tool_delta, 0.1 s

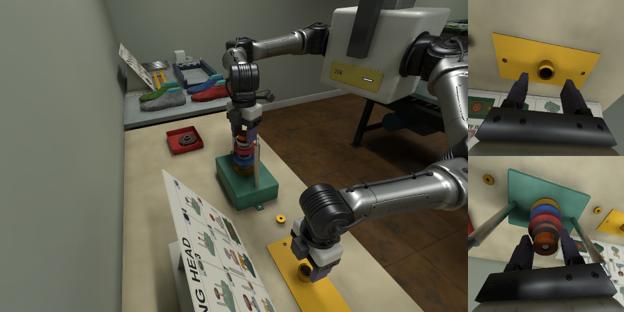R 19 360 593, 0 100 0, 74 0 -68, 48. L 152 496 263, 0 100 0, 36 0 -93, 58. Base. Camera 572, -2 60 80, 100 4 0

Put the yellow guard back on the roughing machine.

R500500500500500440500 L500500500 B500500500
